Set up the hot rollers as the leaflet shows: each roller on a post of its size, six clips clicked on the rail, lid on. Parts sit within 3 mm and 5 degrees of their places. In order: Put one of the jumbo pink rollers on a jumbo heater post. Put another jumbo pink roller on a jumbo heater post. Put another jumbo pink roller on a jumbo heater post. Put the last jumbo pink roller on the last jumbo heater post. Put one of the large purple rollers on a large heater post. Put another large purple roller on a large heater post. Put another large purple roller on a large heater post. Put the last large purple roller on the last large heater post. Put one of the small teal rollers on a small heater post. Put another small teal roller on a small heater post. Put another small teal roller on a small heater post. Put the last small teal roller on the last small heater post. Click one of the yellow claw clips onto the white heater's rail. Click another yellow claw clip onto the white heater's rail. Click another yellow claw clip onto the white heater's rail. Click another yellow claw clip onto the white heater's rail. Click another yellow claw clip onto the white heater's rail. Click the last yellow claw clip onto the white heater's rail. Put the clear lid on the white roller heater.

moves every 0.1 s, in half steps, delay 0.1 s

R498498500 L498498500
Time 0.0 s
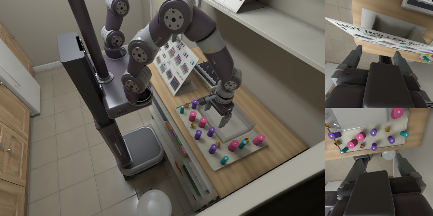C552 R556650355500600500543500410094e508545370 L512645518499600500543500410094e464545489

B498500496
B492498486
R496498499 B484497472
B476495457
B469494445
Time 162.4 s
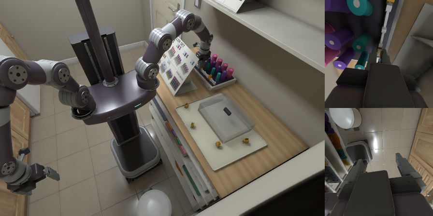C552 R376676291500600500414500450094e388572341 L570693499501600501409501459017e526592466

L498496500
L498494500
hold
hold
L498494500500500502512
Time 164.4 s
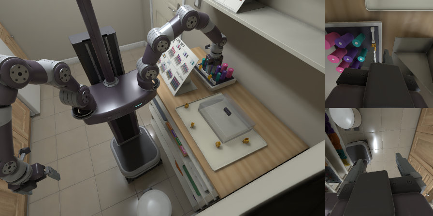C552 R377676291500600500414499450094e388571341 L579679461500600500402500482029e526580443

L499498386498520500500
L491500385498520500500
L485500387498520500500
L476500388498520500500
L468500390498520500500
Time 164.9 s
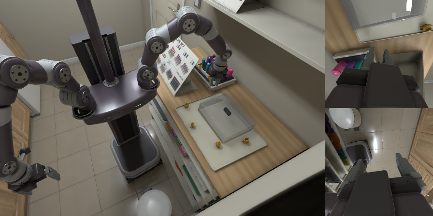C552 R377676291500600500414499450094e388571341 L577679431500600501400500499029e523576429

L460500393498520500500
L454500397498520502500
L448504399498520502500
L442508402498520502500
L435510408498520500500
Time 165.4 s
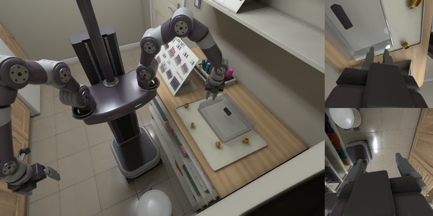C552 R377676291500600500414500450094e388571341 L565680404500600501402500517029e516573417

L431514412498520500500
L427524416498520502500
L427534420498520502500
L432548430498518502500
L441558446496514502500
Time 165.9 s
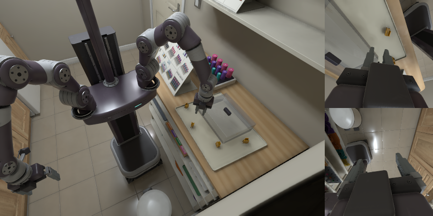C552 R377676291500600500414500450094e388571341 L547687383500600502406500534029e511574406

L462556468496508502500
L483542487
L492526496498502500500
L498510500
hold
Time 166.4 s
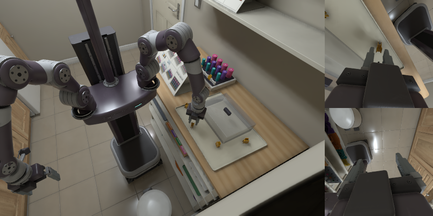C552 R377676291500600500414500450094e388571341 L541697378500600500408500538029e513579400

hold
hold
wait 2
L500500504
hold
hold
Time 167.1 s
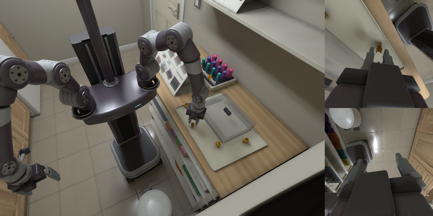C552 R377676291500600500414500450094e388572341 L541697379500600500408500538029e513579400

hold
L500500504500498500500
L500504504500496500500
L500518504500496500500
L500530502
L500528502500498500500
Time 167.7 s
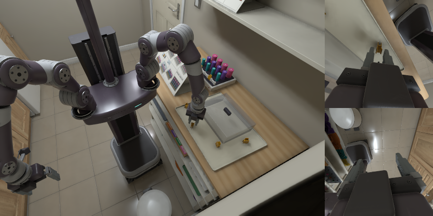C552 R377676291500600500414500450094e388571341 L541701379500600500407500536029e515582399

Re500502500 L500518502e515508489
L500506502
hold
hold
L498498502500500500472
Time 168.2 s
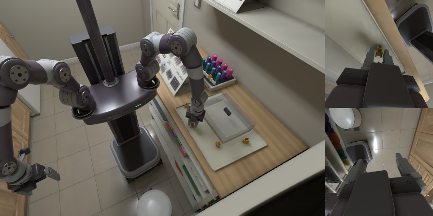C552 R377676291500600500414500450094e388572341 L541703379500600500407500536029e517583398

L500500502
hold
hold
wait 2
L500480502
L502454502
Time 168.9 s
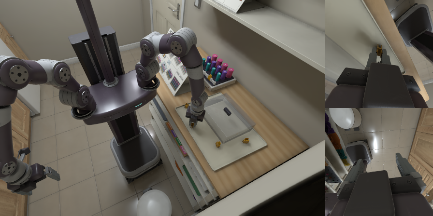C552 R377676291500600500414500450094e388572341 L541703379500600500407499536017e517583398

L508424508500498500500
L517404519500496500500
L536404534500492500500
L555418549500486502500
L570444564502482502500
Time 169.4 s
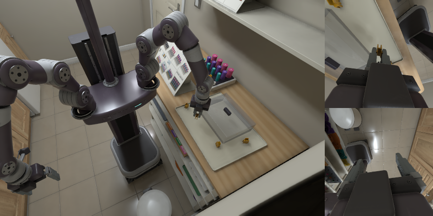C552 R376676291500600500414500450094e388572341 L549680385500600499405500530017e509571409

L578468575502480500500
L579484583502480500500
L577494589502480500500
L571498596502478498500
L564500600502478498500
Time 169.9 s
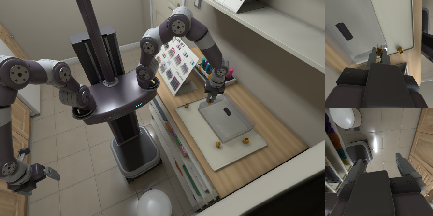C552 R377676291500600500414500450094e388572341 L568676406499600499401499512017e518573418

L556500603502478498500
L548500607502480498500
L538500610502480498500
L530498612502478498500
L521498615502478498500
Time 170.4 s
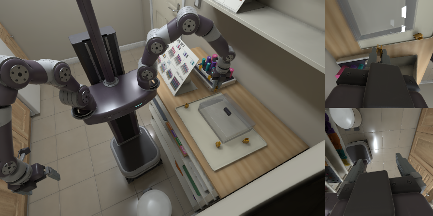C552 R377676291500600500414500450094e388572341 L581676433500600499400500493017e525576430

L511500617502480500500
L501500616502480500500
L495500618502478500500
L487498617502478500500
L479500615502478500500
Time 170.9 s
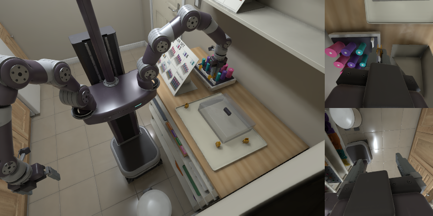C552 R377676291500600500414500450094e388572341 L581676463500600499403499474017e527580445

L471500615502478500500
L470502610502480500500
L471518588502484500500
L476534565502488500500
L486536533
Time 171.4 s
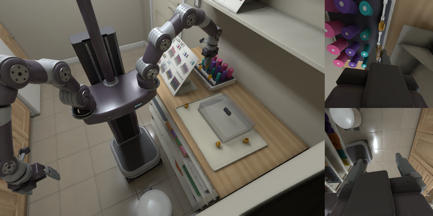C552 R377676292500600500414500450094e388572341 L575679487500600499408499460017e525583456

L493526514
L498514502502498500500
hold
L498500500
L498500500
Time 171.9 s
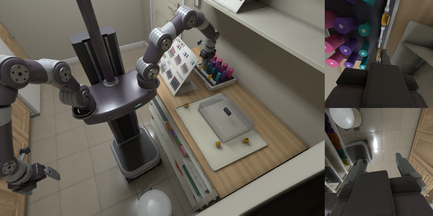C552 R377676291500600500414500450094e388572341 L574684490499600500409500458017e526586459

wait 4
L498498498
hold
L498498498
hold
hold
L498506500
L496514502500502498500
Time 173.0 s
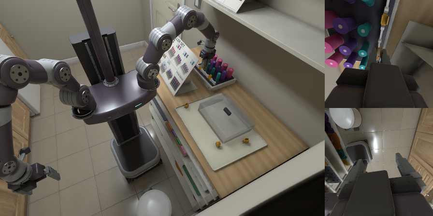C552 R377676292500600500414500450094e388572341 L574684490500600500409500458017e526586459

L496522502
L498526500
L500530500
L500530500
L498528500
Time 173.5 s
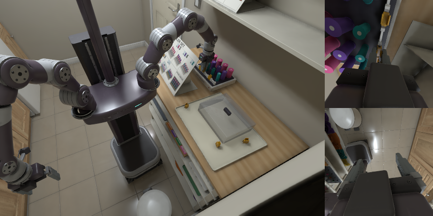C552 R377676292500600500414500450094e388572341 L574692490500600500409500458017e528590460

L498522500
L498518498
hold
hold
L498504498
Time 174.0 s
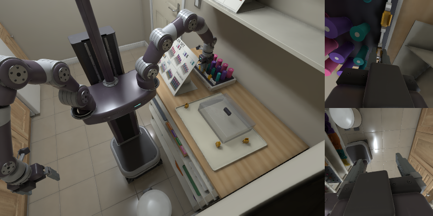C552 R376676291500600500414500450094e388572341 L573693490501600500409501458017e529591461

L496496498
L496494498
hold
hold
L496492498500500500512
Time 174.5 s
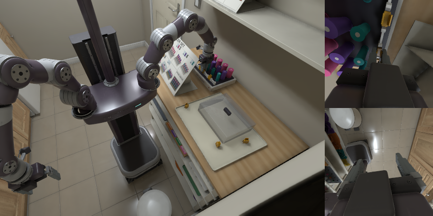C552 R377676292500600500414499450094e388572341 L574693490500600500409500458017e528590461

hold
hold
hold
L500496500
L500478500
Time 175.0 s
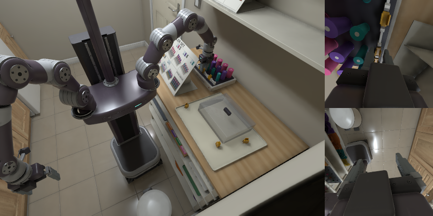C552 R377676291500600500414500450094e388572341 L573692490500600500409500458029e528590460

L500456498
L507430484500496500500
L516418467498490500500
L532434438498482500500
L545464412496476500500
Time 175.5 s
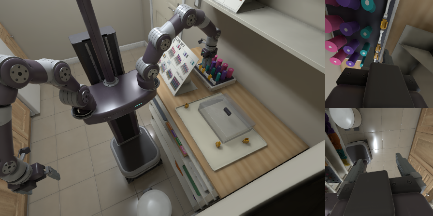C552 R377676292500600500414500450094e388572341 L576677485501600500411500454029e525583456

L550488397496472500500
L550496395496470498500
L544498392496470496500
L538498390496472496500
L532500390496472498500
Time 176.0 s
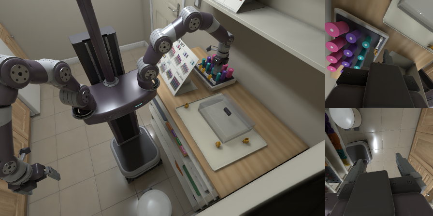C552 R377676291500600500414500450094e388572341 L589675456503600498428501431029e530581441

L528500389494472498500
L525500385494470496500
L519498387496470496500
L511498384496472496500
L505498384496472496500
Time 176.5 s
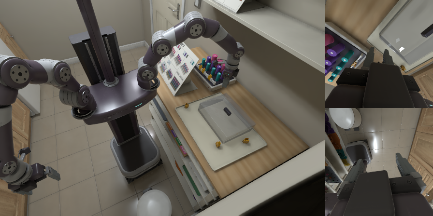C552 R377676291500600500414500450094e388572341 L595675427506600497448501415029e532582428

L499498384496470496500
L493498385496470496500
L487500385496472498500
L482500389496472498500
L476498388496472496500
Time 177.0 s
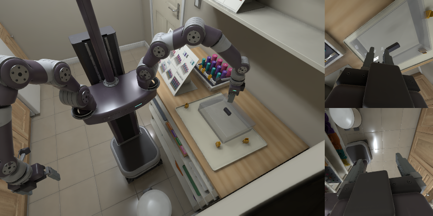C552 R377676291500600500414500450094e388572341 L594675399509600498469501405029e530581416

L470498388498470496500
L464498394498472496500
L460500395496472496500
L454502395496472496500
L452508399498472498500
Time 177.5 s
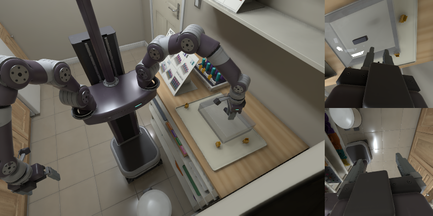C552 R377676291500600500414500450094e388572341 L585675371513599500496500400029e526582402

L451524407498474498500
L453546417498476498500
L464572438498482498500
L472586456498486498500
L485574479
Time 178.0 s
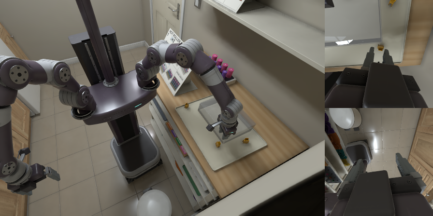C552 R377676291500600500414500450094e388572341 L573689349515599503518501402029e523591385

L494550494
L498526502
L498512502
hold
hold
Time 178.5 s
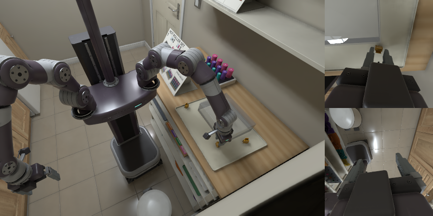C552 R377676291500600500414500450094e388572341 L573697348516599503519500402029e524595383

hold
hold
hold
L502498504
hold
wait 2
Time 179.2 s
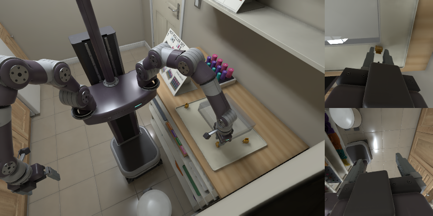C552 R377676291500600500414500450094e388572341 L573697348516599503519500402029e525595383

L500498502500502500500
L500500502500504500500
L498510502500506500500
L498520502500506500500
L500520502500504500500
L500512502
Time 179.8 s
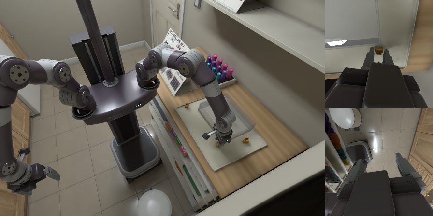C552 R377676291500600500414500450094e388572341 L573700348516599502515500401029e525596383

L500506502
hold
hold
L498498502500500500472
hold
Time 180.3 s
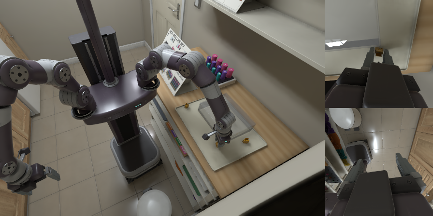C552 R377676291500600500414500450094e388572341 L573701348516599502514500401017e526597382

L498500502
hold
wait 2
L500480502
L500454504
L501422514
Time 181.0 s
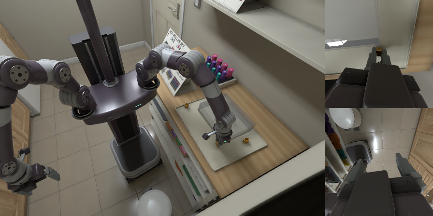C552 R377676291500600500414500450094e388572341 L573697348516599502514500401017e525595383

L502400528500498500500
L503402552500496500500
L508418577500494502500
L510444597502492502500
L514466611502492502500
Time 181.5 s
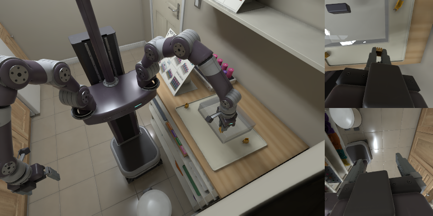C552 R377676291500600500414500450094e388572341 L575676363516599502518499402017e519580396

L513484617502492500500
L513492619502490500500
L513496619502490500500
L513500619502492500500
L513500619502492500500
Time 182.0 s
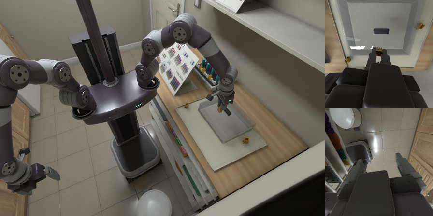C552 R377676291500600500414500450094e388572341 L578674392515599503525499403017e518574411

L513498621502490500500
L513498619502490500500
L513498619502490500500
L513498619502492500500
L513500619502492498500
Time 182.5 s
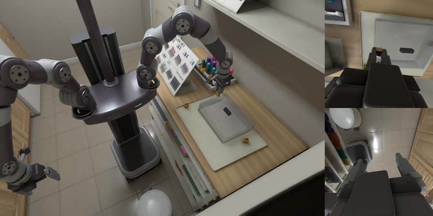C552 R377676291500600500414500450094e388572341 L582674423514599504533499405017e519573424

L513500617504490498500
L513498619504490500500
L513498619502492500500
L511502615502492500500
L510518599502492498500
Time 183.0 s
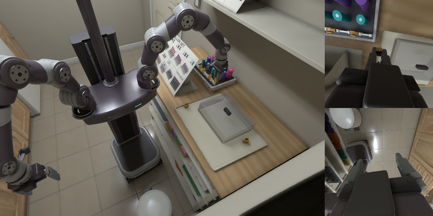C552 R377676291500600500414500450094e388572341 L586674453514599505539499408017e522576437

L508532575502494498500
L504532542
L501524516
L500514504
L500504500
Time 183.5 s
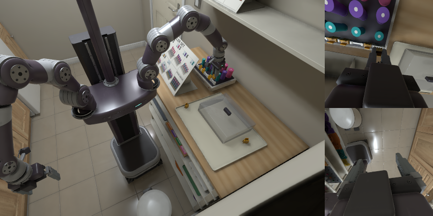C552 R377676291500600500414500450094e388572341 L587681463514599506542500409017e526580443

L498500500
hold
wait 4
L498498498
hold
hold
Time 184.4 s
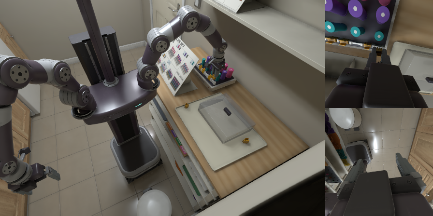C552 R377676291500600500414500450094e388572341 L587681462514599507542500409017e526580443

hold
L500508500500498500500
L502518500
L502524500
L500526500
L498528500
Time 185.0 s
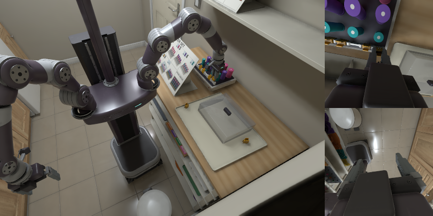C552 R377676291500600500414500450094e388572341 L587686462514599507543500410017e529583443

L498530500
L500528502
L500524502
hold
L500520500
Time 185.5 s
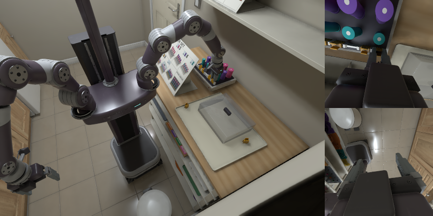C552 R376676291500600500414500450094e388572341 L587690463515599507543500410017e531585444

hold
hold
L500506500
L498496500
L498494500
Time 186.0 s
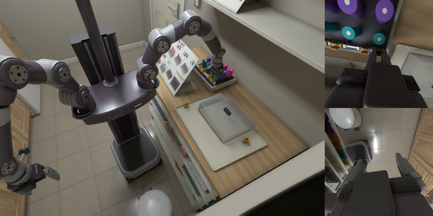C552 R377676291500600500414500450094e388572341 L587690463515599507543500410017e530585444

hold
hold
L498494500500500500511
hold
hold
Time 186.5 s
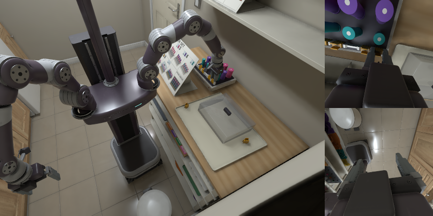C552 R377676291500600500414500450094e388572341 L587690463515599507543500410028e530585444

hold
L498496500
L498482498500502500500
L498466494500506500500
L501466482500518500500
L502474470500530502500
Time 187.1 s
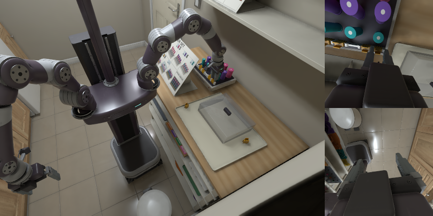C552 R377676291500600500414500450094e388572341 L587685462515599506540500408028e528582442

L502484462500536502500
L502490460500538500500
L502494460498538500500
L500496460498540500500
L498498460500540500500
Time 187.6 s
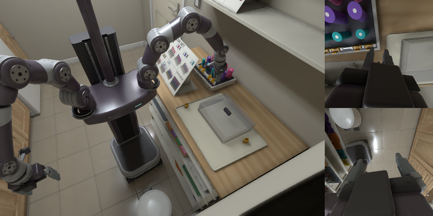C552 R377676291500600500414500450094e388572341 L588682452516599501507500400028e527580439

L496498460500538500500
L496498460500538500500
L494500462500538500500
L494500462498538500500
L492498461498538500500
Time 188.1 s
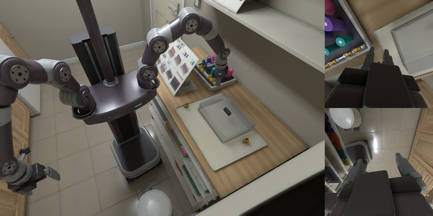C552 R377676291500600500414500450094e388572341 L587682441515599496472501404028e526579435

L490498461500538500500
L488498463500538500500
L486498463500538500500
L482498463500540500500
L480498465500540500500
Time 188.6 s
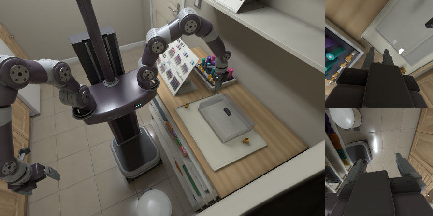C552 R377676291500600500414500450094e388572341 L585682432513599491443500418028e525578432

L478500467498538500500
L476500469498538502500
L472498470500538502500
L469498474500538500500
L469500476500538500500
